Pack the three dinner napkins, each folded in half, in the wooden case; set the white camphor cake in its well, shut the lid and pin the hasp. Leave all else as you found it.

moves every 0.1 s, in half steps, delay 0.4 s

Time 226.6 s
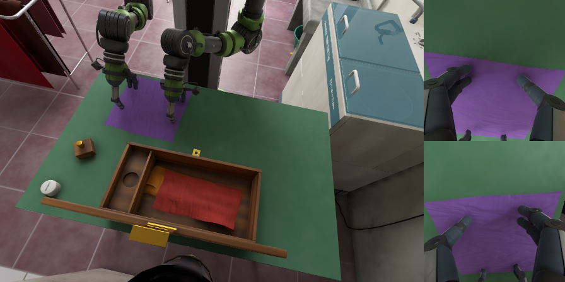C562 R431662380500600501525499597080t500451645i512548647m488548647e435636477 L477663368500600501478501402080t500549645i512452646m488452647e541637439

hold
Rt500509500i500492500m500492500 Lt500492500i500508500m500508500
Rt500512500i500488500m500488500 Lt500488500i500511500m500511500
Rt500512500 Lt500488500i500511500m500511500
Rt500512500i500488500m500488500 Lt500488500i500512500m500512500
Rt500512500i500488500m500488500 Lt500488500i500512500m500512500
Rt500512500i500488500m500488500 Lt500488500i500512500m500512500
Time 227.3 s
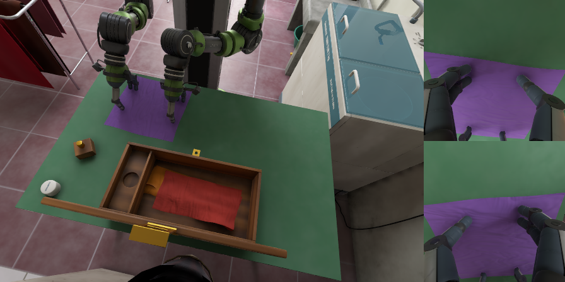C562 R431663380500600501525499597079t500452645i512548647m488548647e435636478 L477663368500600501478501402078t500548646i512452647m488453647e541637439

Rt500512500i500488500m500488500 Lt500487500i500512500m500512500
Rt500512500i500488500m500487500 L502504499500500500500t500487499i500513499m500513499
R499504498500500500500t500505500i500500499m500487500 Lt500494499i500513499m500513499
Rt500505500m500494500 Lt500494499i500513499m500501499
R499506498t500502499i500499499m500498499 L501504497500500500500t500496499i500502499m500505499
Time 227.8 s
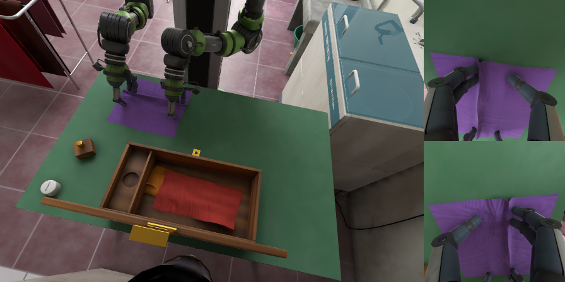C562 R431663380500600501525499597046t500471646i512536647m488531647e435636478 L477663368500600501478501402047t500529646i512466647m488465647e541637439

Rt500506498i500493499m500494498 Lt500490497i500503498m500510498
R500506500501500502500t500511496i500487499m500489497 L501504497t500486495i500508497m500515497
Rt500514495i500486498m500485496 L502504499t500487495
Ri500490498 Lt500491497i500508499m500511498
R501504497t500508498i500491498m500490498 Lt500494499i500506499m500507499
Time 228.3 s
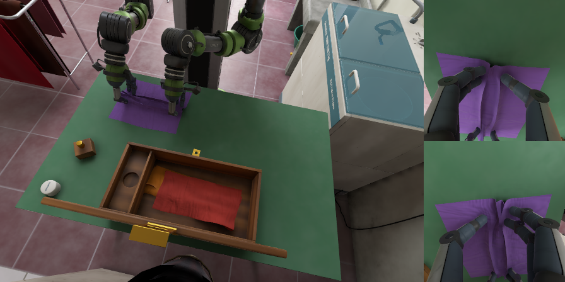C562 R431663380501600501526499597032t500479645i512532646m488524647e435636478 L477663368500600502478502402027t500519645i512477646m488471647e541637438

Rt500505499i500492499m500494499 L500502500i500506499
R500502500t500504499i500493499m500494499 Li500504499
R500504500t500503500i500496500m500495500 L500502500502500499500t500500501i500502500m500501500
Rt500500501i500500501m500497500 Lt500502502i500500501m500499501
R500504500502500499500t500498502i500502501m500499501 Lt500504502i500499501m500498501
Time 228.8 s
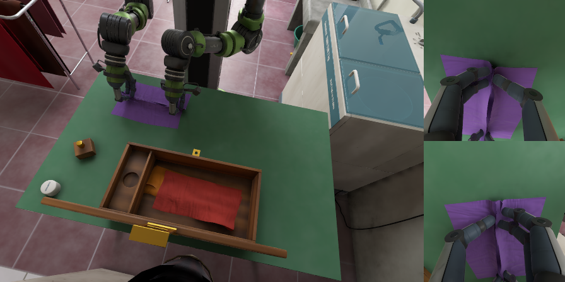C562 R431664380500600502526498597004t500494641i512519644m488511644e435636477 L478664368500600502478502402001t500504640i512486644m488486644e541637439

Ri500503501 Lt500504502i500498501
Rt500497502m500500501 Lt500503502m500497501
Rt500497502i500503501 Lt500503502i500498502
Ri500504501 L501504502i500497502m500497502
Rm500501501
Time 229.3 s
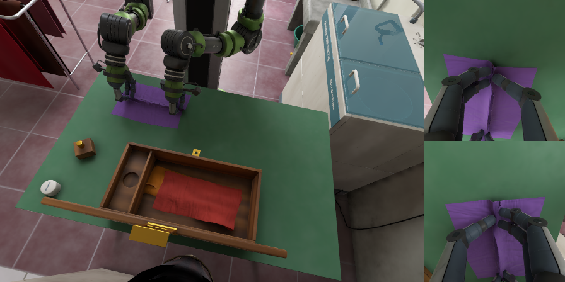C562 R431664380500600502525498597003t500493642i512515645m488511645e435636477 L477664368501600502478502402003t500506642i512486644m488486645e541637438

Rt500496501i500503501
Rt500496502
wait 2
R501504502i500503501 L501504502
R501502502 L501502502
Rm500501501
hold
L501502502
Li500498501
Lt500502501
hold
Lt500497500i500506500m500506500
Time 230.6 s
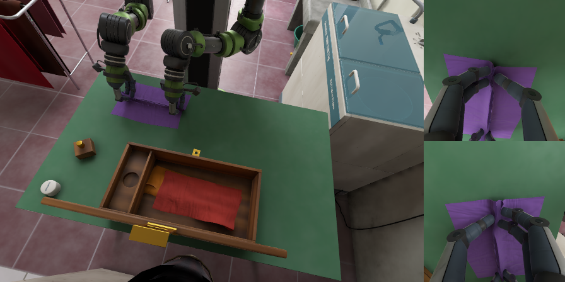C562 R431663380501600502526497597007t500491644i512519646m488512646e435636477 L477663368501600502478502402006t500508644i512485646m488485646e541637438

Lt500495500
Lt500493499i500506499m500507499
Ri500501501 Lt500497500i500507499m500508499
Lt500500499i500508498m500508498
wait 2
Lm500508498
Lm500507498
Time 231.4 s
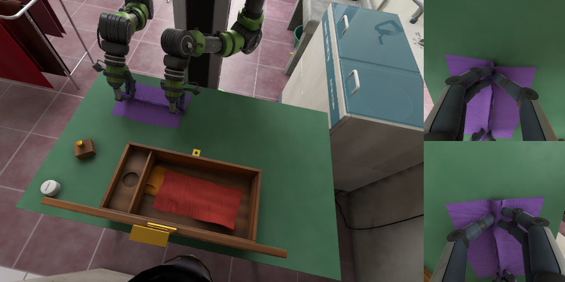C562 R431663380501600502526498597007t500491644i512519646m488512646e435636477 L478663368501600503478503402001t500506645i512488646m488488647e541637438

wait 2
Rt500505500i500494501m500493499
Rt500507500i500494500
Ri500494500m500493498
Rt500502499i500492499
Ri500492499
Rt500500497i500492498
Rt500500499i500492498
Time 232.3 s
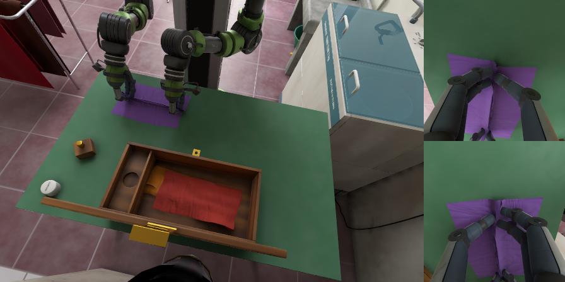C562 R432663380501600503526497597002t500494645i512517647m488510646e435636477 L478663368501600503478503402001t500508645i512491646m488489646e541637438

Ri500492498
Ri500492498
hold
Ri500494499
hold
hold
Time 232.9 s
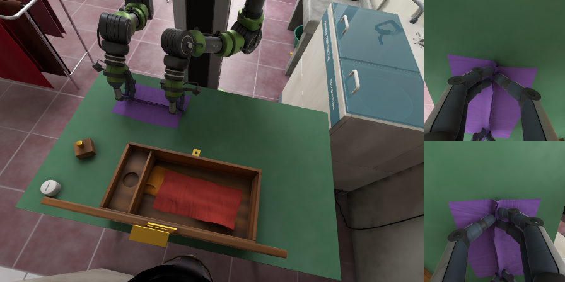C562 R432663380501600503526497597001t500492644i512513646m488508645e435636477 L478663368501600502478503402001t500508645i512491646m488489646e541637438

R499500498i500495498 L501500497
R499494498 L501494497
R499486498 L499486498500502500500
R501474502498500501500 L498474501498502501500
R504460502 L499460503497504502500
R505448501497500502500 L498450504
R505446501496500500500 L498446504496504500500
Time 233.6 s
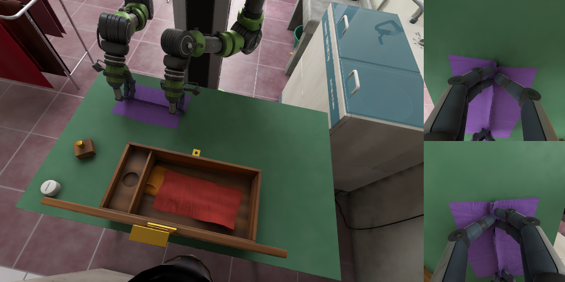C562 R431663380501600503526497597000t500492644i512507645m488508645e435636477 L478663368501600503478503402001t500509645i512491646m488491646e541637438

R504452500 L497452502497504499500
R503468501 L498466501
L499482503500502500500
hold
hold
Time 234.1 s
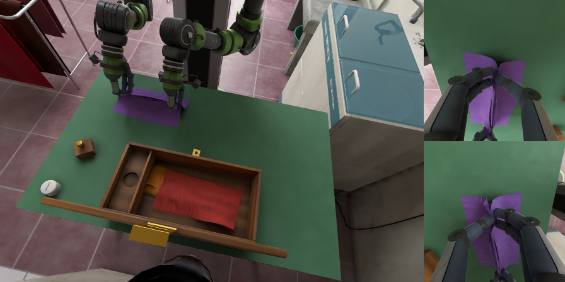C562 R432654380500600501526499597000t500492645i512507645m488507645e434636474 L477654368500600500476500403001t500509645i512491646m488491646e539637437

R501498502
hold
R501504502 L501506502
R501514502 L501516502
R501526502 L501526502
R501536502 L501534502502500499500
R501540502503500501500 L501538502
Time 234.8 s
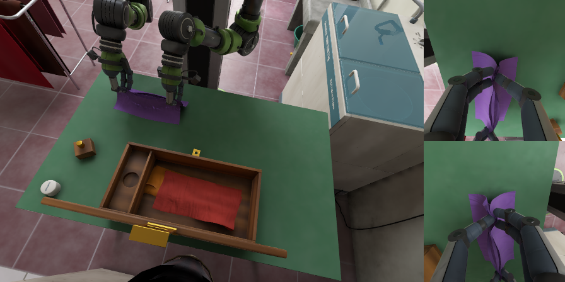C562 R432651380500600500526500597000t500492645i512507645m488507645e435636473 L477651368500600500475500403001t500509645i512491646m488491646e538637435

R499540503 L502538499503500501500
R498534501 L503536501
R498528501 L504530500
R497524502502500499500 L505524501
R498520504 L504520500502500499500
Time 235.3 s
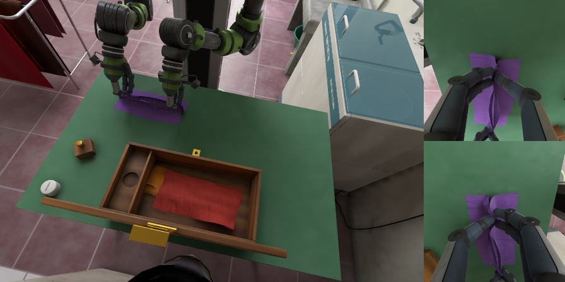C562 R432657380500600501526499597000t500492645i512507645m488507645e434636475 L477657368501600501474501403001t500509645i512491646m488491646e539637437

R497518502 L503516501
hold
hold
hold
R498508501t500492501i500509503m500508501 L502504499t500507501i500495501m500495501
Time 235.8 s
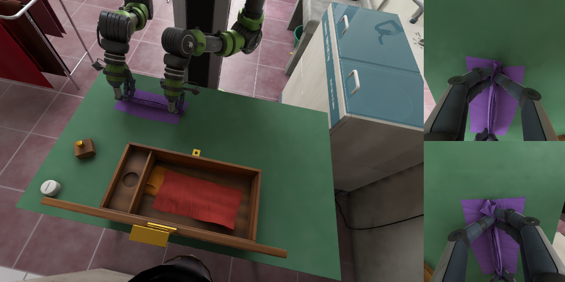C562 R432662380500600502526498597000t500492645i512506644m488507645e435636476 L477663368500600502475502403001t500509645i512491646m488491646e541637438

R498506501t500481501i500520503m500518501 Lt500518501i500485500m500485500
R498504501t500471500i500531502m500528500 L502502499t500529501i500473500m500474500
Rt500471499i500524500m500519500 Lt500530500i500472499m500472499
Rt500475499i500518499m500509500 Lt500526499i500478499m500482499
Rt500485499i500501500m500500501 L500502500t500519499i500495500m500497500
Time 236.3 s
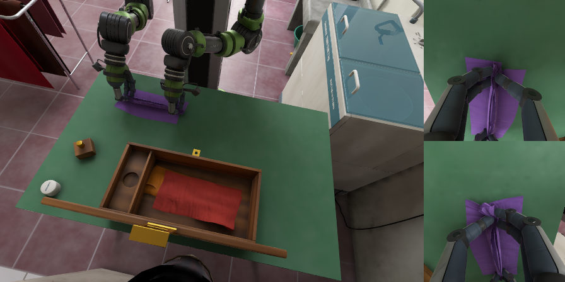C562 R432663380500600503526497597010t500487644i512514646m488514646e435636477 L477663368500600502475502403007t500512644i512488646m488488646e541637438

Rt500503501i500494500m500497500 L500500500498500501500i500505501m500505501
R501498502t500517500i500488499m500492499 Lt500505501i500508501
R501498502498500501500t500523498i500486498m500488497 Lt500496501i500502500m500503500
R501500502t500518497 Lt500485500i500504499m500507499
Rt500497502i500504501m500505501 Lt500479498i500508498m500512498
